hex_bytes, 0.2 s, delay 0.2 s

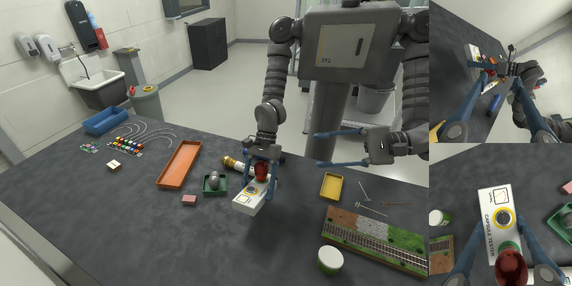R 73 574 488, -24 82 -51, -82 11 56, 74. L 255 433 500, -95 20 24, 1 -74 68, 62. Camera 661, -7 60 80, 99 11 0

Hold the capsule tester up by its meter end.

8017D97629008916C37B38987539388437FE7097F6
